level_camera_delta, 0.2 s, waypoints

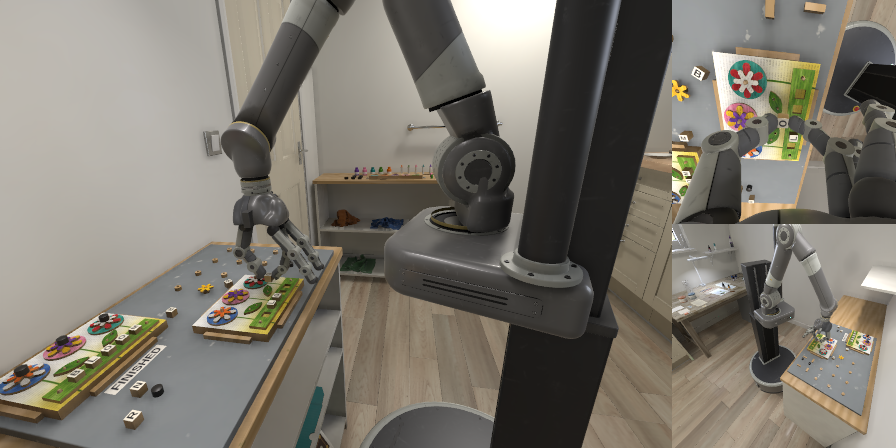R -163 306 610, 2 100 -1, 98 -2 -17, 13, tips 0 -20 176, 30 106 171, 0 15 178, -30 106 171. Base. Camera 401, -2 32 95, 100 5 0

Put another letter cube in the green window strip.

R522515498500501498487t500503499i500500500m500495498r500500500 B500500500
